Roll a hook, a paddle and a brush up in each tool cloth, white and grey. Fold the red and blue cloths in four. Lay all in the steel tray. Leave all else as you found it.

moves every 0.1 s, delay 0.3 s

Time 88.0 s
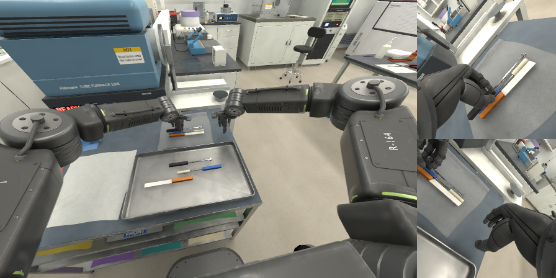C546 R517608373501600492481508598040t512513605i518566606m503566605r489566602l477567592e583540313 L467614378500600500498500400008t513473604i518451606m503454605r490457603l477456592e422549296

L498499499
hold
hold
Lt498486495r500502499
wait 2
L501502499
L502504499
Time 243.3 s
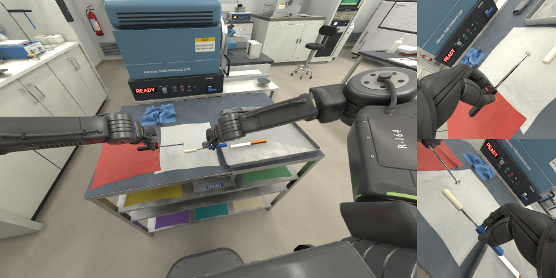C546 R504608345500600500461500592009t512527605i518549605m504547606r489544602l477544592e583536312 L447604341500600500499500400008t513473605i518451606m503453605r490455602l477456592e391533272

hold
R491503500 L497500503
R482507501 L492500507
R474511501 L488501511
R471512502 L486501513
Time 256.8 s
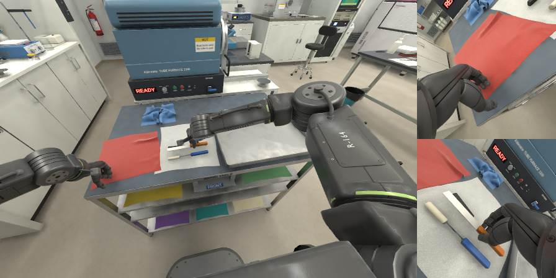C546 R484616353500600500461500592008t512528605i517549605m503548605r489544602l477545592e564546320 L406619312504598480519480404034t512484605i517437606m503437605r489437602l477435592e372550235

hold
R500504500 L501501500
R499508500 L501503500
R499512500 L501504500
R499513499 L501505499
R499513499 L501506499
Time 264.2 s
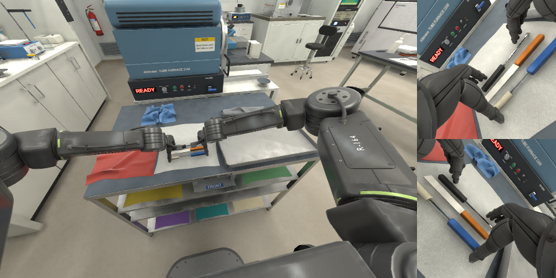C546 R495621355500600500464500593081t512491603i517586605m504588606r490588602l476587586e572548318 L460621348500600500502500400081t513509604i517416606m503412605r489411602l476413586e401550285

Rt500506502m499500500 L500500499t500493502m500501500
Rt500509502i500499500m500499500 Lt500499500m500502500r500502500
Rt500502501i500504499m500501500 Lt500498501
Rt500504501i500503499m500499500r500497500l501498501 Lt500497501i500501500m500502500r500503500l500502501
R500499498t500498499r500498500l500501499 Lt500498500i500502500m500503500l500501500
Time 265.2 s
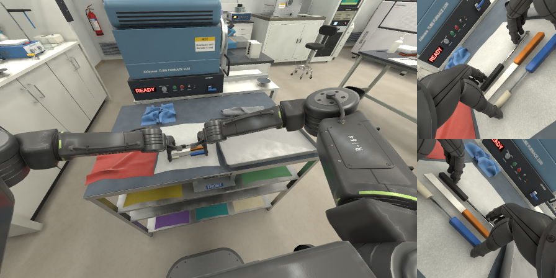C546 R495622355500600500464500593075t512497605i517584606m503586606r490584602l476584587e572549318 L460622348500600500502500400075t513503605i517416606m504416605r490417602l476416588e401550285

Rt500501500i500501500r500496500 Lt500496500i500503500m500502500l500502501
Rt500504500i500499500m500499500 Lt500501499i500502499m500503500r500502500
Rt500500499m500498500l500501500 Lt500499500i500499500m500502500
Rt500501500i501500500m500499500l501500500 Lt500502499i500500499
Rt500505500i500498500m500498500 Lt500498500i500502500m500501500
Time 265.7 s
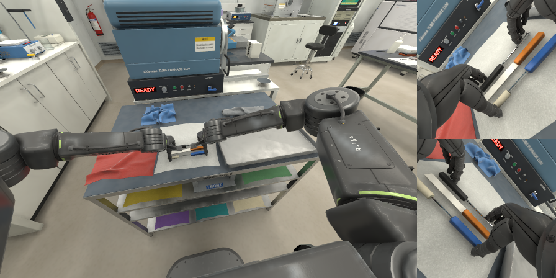C546 R495622355500600500464500593070t513499605i517581606m503583606r490581602l476581589e572549318 L460622348500600500502500400070t513500605i517419606m504418605r490419602l476418589e401550285

Rt500502500i500497500m500496500r500497500l500497501 Lt500501500i500501500m500502500r500502500l500502501
R501499498m500496500 Lt500499500i500501500m500501500r500503500l500503501
Rt500501500i500501500m500500499 Lt500495500i500503500m500502500
Rt500506500i500498500m500499500 Lt500501500i500499500m500501500
Rt500501500i500501500 Lt500497500i500502500m500503500
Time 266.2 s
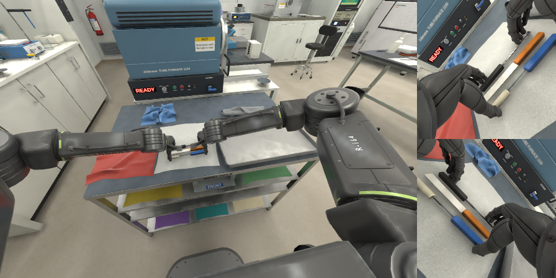C546 R495622355500600500464500593064t513503605i517579606m503581605r490579602l477580590e572549318 L460622348500600500502500400067t513500605i517421605m504420605r490419602l476418589e401550285

R500500499t500504500i500498500m500497500 Lt500501499i500501500m500501500
Rt500496500m500498500l501498501
hold
Rt500499500m500497500r500497500l500497501 Lt500498500i500502500m500502500r500502500l500502501
Rt500502500i500497500m500497500 Lt500494501m500501500
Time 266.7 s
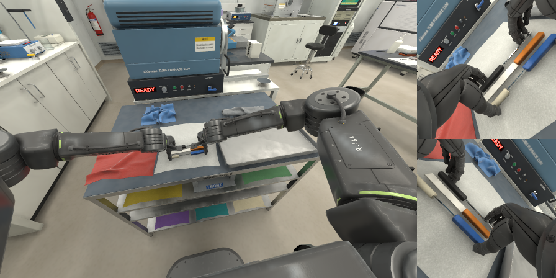C546 R495622355500600500464500593059t513506605i517578606m503578605r490577602l477578590e573549318 L460621348500600500502500400063t513498605i517422605m504423605r490422602l477421590e401550285

Lt500498500m500502500
Rt500500499i500501500
Rt500505500i500499500m500498500
Rt500501500i500499500m500499500
Rt500503500i500499500m500499500r500496500l500497500 Lt500498500i500502500m500503500r500503500l500502501
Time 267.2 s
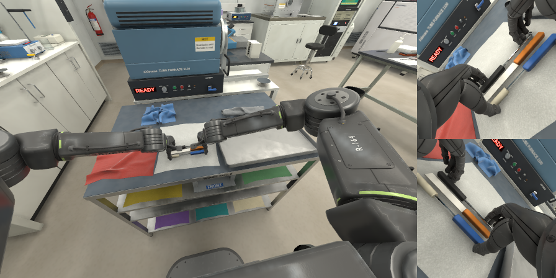C546 R495622355500600500464500593056t513505605i517574606m503573605r490574602l477575592e572549318 L460622348500600500502500400058t513495605i517424605m504424605r490424602l477423591e401550285

R500499498t500506500i500498500m500498500 Lt500495500i500501500m500501500
Rt500501500i500497500 Lt500492500i500503500m500501500
Ri500497500m500498500 Lt500498500i501500500
Rt500501500i500501500 Lt500502500i500502500m500501500
Rt500507500i500499500m500499500r500497500l500497500 Lt500501500i500504500m500504500r500503500l500503500
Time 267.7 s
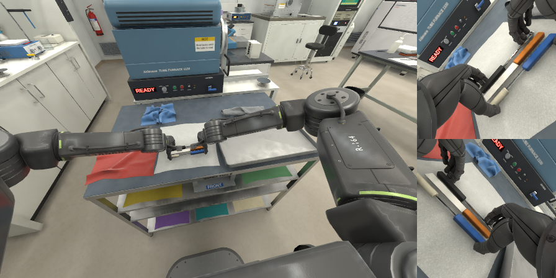C546 R495622355500600500464500593052t513508604i517574606m503572605r490572602l477573592e572549318 L460622348500600500502500400057t513495604i517425605m504426605r490425602l477424591e401550285

Rt500502500i500496500m500497500 Lt500495500i500502500m500501500
Ri500497500 Lt500499500i500501500m500502500l500501500
Ri500496500 Li500501500l500500499
Rt500502500i500495500m500496500r500497500l500497500 Lt499500500r500503500l500503500
R501499498 Lt500495500i500502500
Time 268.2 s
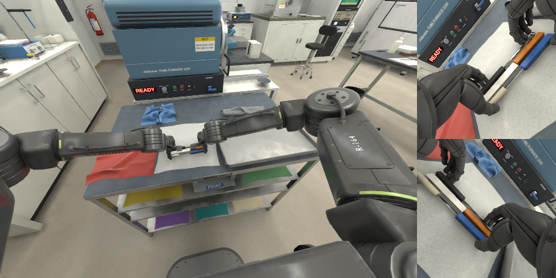C546 R495622354500600500464500593043t513514605i517570606m503569605r490568602l477569592e572549318 L460622348500600500502500400050t513491604i518429605m504429605r490429602l477428592e401550285

Rt500505500i500499500m500498500 Lt500498500i500502500m500502500
Rt500501500i500499500m500499500 Lt500498500m500501500
Lt500495500i500504500m500503500
Lt500499500i500501500m500501500
Lt500502500i500502500m500502500
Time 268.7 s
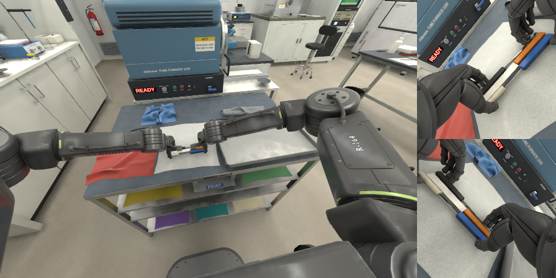C546 R495622354500600500464500593037t513515605i517565606m504564605r490565602l477566592e573549318 L460622348500600500502500400045t513488604i518430605m504430605r490432602l477431592e401550285

hold
hold
hold
hold
hold
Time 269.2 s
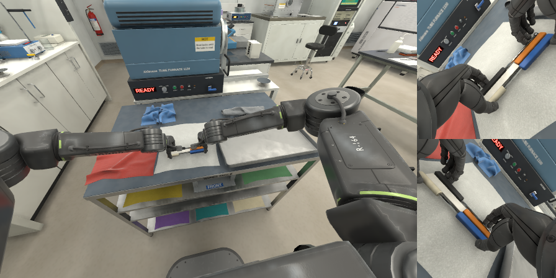C546 R495622354500600500464500593037t513515605i517564606m504564605r490565602l477566592e573549318 L460621348500600500502500400043t513488604i518432605m504433605r490432602l477431592e401550285

L500500498
hold
L499500498
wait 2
L500499499
hold
Rt500498500i500502500m500503500r499502500l500503500 Lt500503500i500497500m500497500r500497500l500497500
R500497499t500496500i500503500m500504500r499504500l500504500 L500497499
R500495499r500503500 L500494499i500497500m500497500
R500490499t500498500 L500490498l500499500
R500487498 L500486498
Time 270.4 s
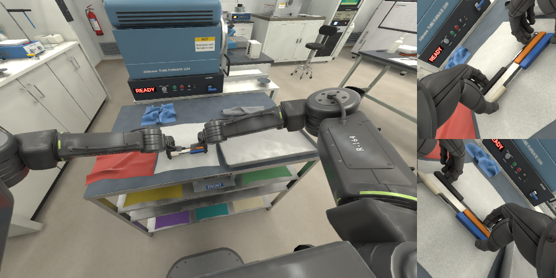C546 R495622354500600500464500593039t512514605i517565606m504565605r490566602l477567592e573549318 L459622347500600500502500400046t513490604i518431605m504431605r490431602l477429592e400551284

R500484498 L500484497
R501484496t500501500i500499500m500499500r500499500l500499500 L499483496t500499500i500502500m500502500r500501500l500502500
R504488489501503500500 L498488489501498500500t500495500m500501500e496492496
R507494480502505501500t500502500i500498500m500498500r500498500l500498500 L497495481502497500500t500497500m500502500r500502500
R510499473503507501500t500505500i500497500 L497500474503495500500t500497500i500501500r500503500l500502500
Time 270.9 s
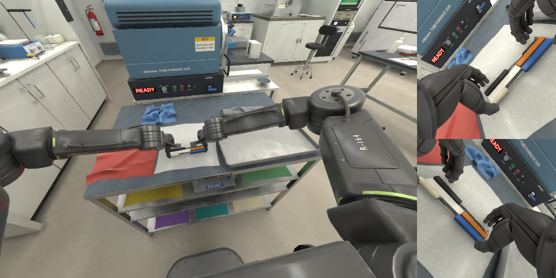C546 R495618354500600500464500593044t512511605i517567606m504568605r490568602l477570592e573547318 L459618347500600500502500400049t513492604i518430605m504430605r490429602l477427592e400549284

R512502470503508501500t500502500m500498500r500498500l500498500e507501498 L497502471503495500500t500495500i500503500m500502500r500504500l500504500
R512503469503508501500t500503500i500497500 L496503469503494500500t500501500i500501500m500501500
R512504469503508501500t500501500i500499500m500498500r500498500l500498500 L496504469503494500500t500496500i500503500m500502500r500504500l500504500
R512504468503508501500m500498500 L496505469503494500500t500499500m500502500r500502500l500501500
R511504470503508501500e500501500 L497504471503495501500i500501500m500501500r500502500l500501500
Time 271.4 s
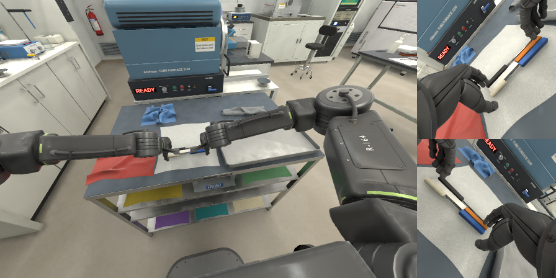C546 R498617346499600503471497596037t513515605i517564606m504565605r490565602l477567592e576547317 L458617340500600503507503400041t513486604i517433605m504432605r490433602l477432592e397548281

R509502477 L498502478502496501500t500495499i500504499m500502499
Lt499500500i500501500m500501500
R502500494 Lt500496500i500503500m500502500
Lt500502500i500500501
Lm500502500
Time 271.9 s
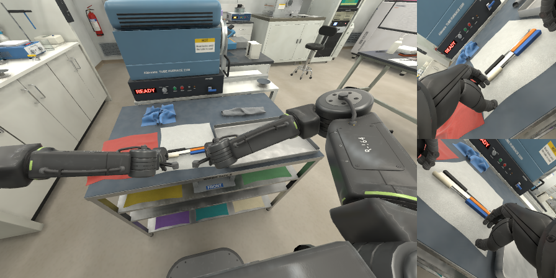C546 R502619337498600507480493598035t513516605i517563606m504563605r490564602l477566592e578548316 L457619330499600507513507401037t513484604i517435605m504434605r490436602l477434592e393551278

Lt500502500
L500500499i500500499
R501503498 L500503498
R502506498 L499506497500499500500
R502510497 L498509497
R502510497 L497510497
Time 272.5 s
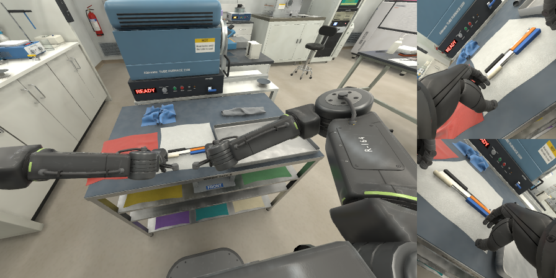C546 R502619335498600507481493598035t513516605i517563606m504563605r490564602l477566592e578548317 L457619329499600507514507401035t512484604i517437606m504437605r490436602l477434592e393551278

R502509497 L498509497500499500500
R501508498 L499508498
R501506499 L500506499
R500505499i500498500r500498500l500498500 L500505499t500498500i500502500m500502500r500502500l500502500
R500504500t500505499i500496499m500499499 L500504500t500496500i500501500m500501500
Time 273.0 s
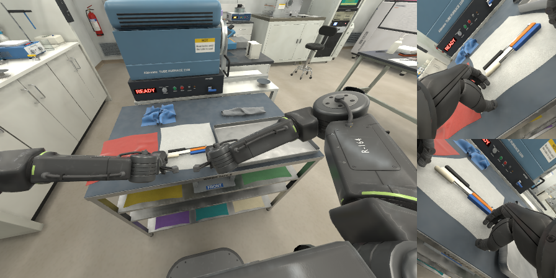C546 R503622335498600507480493598035t513516605i517563606m504563605r490564602l477566592e578550317 L456622328499600507515507401035t512484604i517437605m504437605r490436602l477434592e393553278

R500504501t501508499i500494499m500498500r500497500l500497500 Lt501493499i500503500m500502500r500503500l500503500
R500504502t501510499i500494499m500497500 L499504502t501490499i500504500m500502500
R500504503t501507499i500497500m500498500r500497500l500497500 L499504503t501493499i500502500r499503500l500503500
R500504504t501510498i500497499m500498499 L499503504t501490499i500503500m500502500
R500504505t501509499i500499500m500498500r500497500l500497500 L499503505t501492499i500501500r500503500l500503500
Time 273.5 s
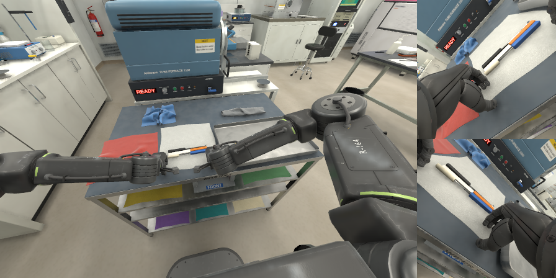C546 R503623335498600507480493598031t512517604i517559605m504562605r490562602l477563592e577551318 L456623328499600507516507401032t512483604i517438605m504438605r490439602l477436592e393555279

Rt501511499i500498500m500498500 Lt501489498i500503499m500502499
R500503505t501507499i501500500m500499500r500497500l500497500 L499504504t501491499i500501500m500501500r500503500l500504500
Rt501511498i500498500m500499500 L499503504t501490499i500502500m500502500l500503500
R500504505t501509499i500499500r500497500l500497500 L499503504t501494499i500501500m500501500r500502500l500503500
Rt501510499i500498500m500499500 L499503504t501491499i500502500m500502500r500502500
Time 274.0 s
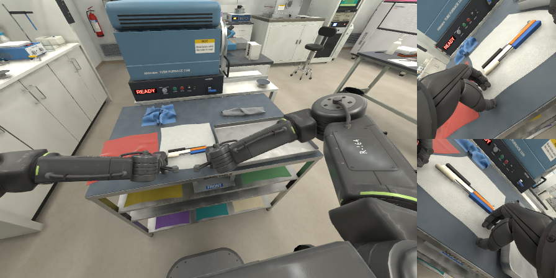C546 R502623336498600506480493598027t512518604i517555605m504559605r490558602l476560592e577551318 L456623329499600506516506401028t512482604i517442605m504441605r489442602l477440592e393554279

R499503504t500507499i500499500m500499500r500497500l501497500 L499503504t501493499i500501500r500502500l500502500e501498502
Rt501510498i500498500m500498500e496499501 L499503504t501490498i500502500
R499504504t501512498m500498500l500498500 L499503504t501489498i500502500m500502500r500502500l500502500
R500504504i500498500l500499500 Li500503500
Rt501511498i500498499m500498500r500498500l500498500 Lt501491498m500502499r500502500l500502500
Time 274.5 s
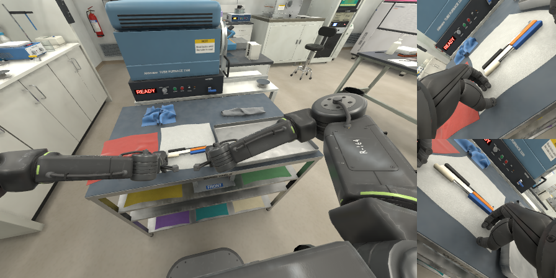C546 R502623337498600506480493598023t513520604i517553605m504558605r490554602l476556592e577551318 L456623330499600506516506401023t512479604i517445605m504443605r489446602l477444592e393554279

Ri500497499m500498500r500497500l500498500 Li500502499m500502499r500502500l500502500
Rt501508498m500498499l500498500 L500502501t500494499m500502500r500502500
Rm500498500l500498500
Ri500499500r500499500 Li500501500l500501500
Rm500499500 Lt501496499i500502500m500501500r500501500
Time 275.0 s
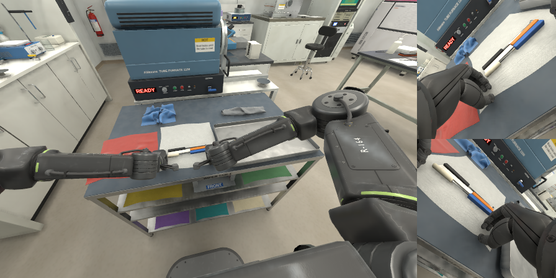C546 R502623337498600506480493598013t513527603i517550604m504555605r490552602l477553592e577550318 L456623331499600506516507401012t513471603i517448605m504446604r489448602l477447592e394553279

Rt500504499i500499500r500499500l500499500 Lt501496499m500502500l500502500
Ri500499500m500499500r500498500 Lr500501500
Rl500499500 Li500501500r500501500
Ri500499500m500498500 Lt500496499i500501500r500502500
Rl500499500 Lm500501500l500501500
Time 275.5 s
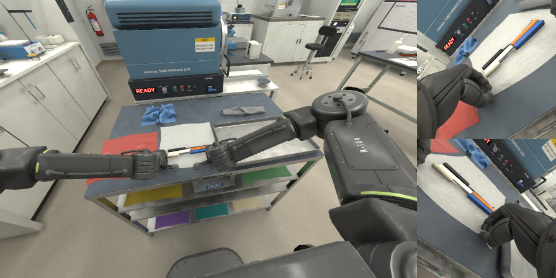C546 R502623337498600507481493598006t513532602i517548604m504553604r490549602l477550592e577550317 L456623331499600507516507401007t513468603i517450604m504448605r489450602l477449592e394553279

Li500501500
Rt500503500i500499500l500499500 Lt501496499i500501500m500502500
hold
Ri500499500m500498500r500499500l500499500 Li500501500r500501500l499501500
Rt500502500r500498500l500499500
Rt500501500l500499500 Ll500501500
Rt500503499i500499500m500497499l500499500 Lt500496499i500501500
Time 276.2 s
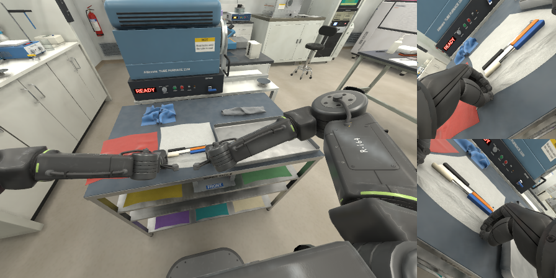C546 R502623337498600507480492598002t513534602i517546604m504552605r490547602l477548592e577550317 L456623331499600507516507401004t513467602i517452604m504449605r489453602l477451592e394553279

R500502500l500499500
Rt500504499i500498500r500499500 L500501500t500495499m500502499
R500501501m500498500l500499500 L499501501i500501500m500503499r500501500l500501500
Lt501496499
R500501502t500504498i500498499r500499500l500499500 L499501502t501496499i500502500r500501500
Rt500505498m500499500l500499500 Lr500501500l500501500
Lm500501500
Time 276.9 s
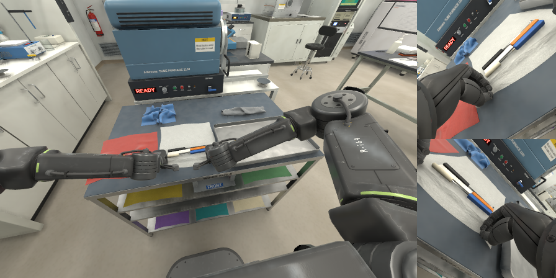C546 R502623337498600507481493598000t513535603i517545604m504549604r490545602l477547592e577550317 L456623331499600507516507401001t513465602i517453604m504451604r489454602l477452592e394553279

R500501500 Lt501495498i500502499r500501500l500501500
hold
Rt501504499 Lr500501500
R500501500 L500501501
R500501501
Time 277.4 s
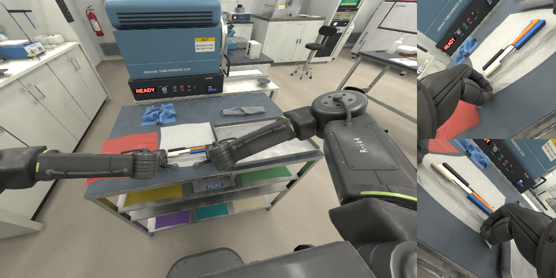C546 R502623338498600507481493598000t513536602i517544604m504547604r490544602l476545592e577550317 L455623331499600507516507401000t513465603i517454604m504453604r489455602l477454592e394553279

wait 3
Lt501496499
hold
hold
R500498501 L500498500
R500495502 L500495501
R500492502 L500492501m500501500l500501500
R500490501r500499500 L500489500
R500489500i500497499l500499500 L500488499
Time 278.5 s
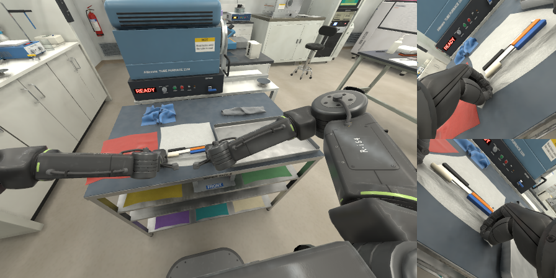C546 R502623338498600507481493598000t513536602i518545604m504547604r490544602l476545592e577550317 L455623331499600507516507401000t513462602i517454604m504453604r489456602l477454592e394553279

R500489501t500495502i500502501m500500501r500498500l500498500 L500489500
R500489502t500498502i500499501m500497501r500495500l500495500 L500490501t500503502i500501501m499502501r500505500l500505500
R500489502t500499502i500498501r500499500l501499500 L500490501
Rt500502501i500496500m500496500 Lt500501502i500502501m500503501r500501500l500501500
Rt500501500i500498500m499500500 Lt500499501i500504500m500503500
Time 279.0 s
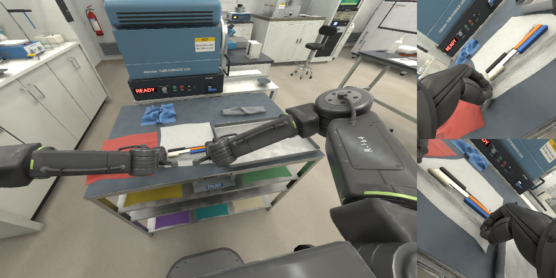C546 R502619339498600507481493598000t513535603i518546605m504547605r490542602l476544592e577548317 L455619332499600507516507401000t513462602i518454604m504454604r489456602l477455592e393551278

Rt500505498i500497499m500498499l500501500 Lt500499500i500501500m500501500
Rt501510496i499494498m500497499 Lt501494498i500505498m500502499l500499500
Rt501510496 Lt501489496i499506498m500503499
Rt501505499i500497499m500499500r499501500 L501499499t501491497r500499500l500499500
R500498498498500500500t501496501i500504500m500507501r499508501l498507501 L504498500499500500500t501501500i500497500m500494501r500492501l498493501
R500498497497500499500t500482501i500514501m500517501r499518501l498517502 L506498501498500499500t500518501i500487501m500480502r500482501l498483501
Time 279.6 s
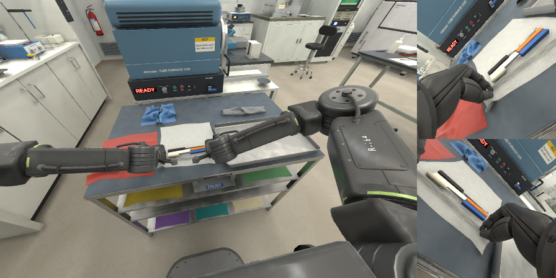C546 R502617339498600507481493598000t512536604i518544605m504543605r490542602l477544592e578546316 L455617332499600507516507401000t513464604i518456605m503457605r489458602l477457592e393550278

R500501497t500474501i501522501m500524501r500521501l500525500 L506501501t500526501i500479501m500475501r500479500l500476500
R500505497t500478500i500518500m500518500r501519499 L504506500498500499500t500524500i500482499m500481499r500481499
R500509498i500513498m500511499 L502509499i500487499m500490499l501489499
R500510498i499506499r500506499l501504499 L500510498l501495499
R500510497 L500509498
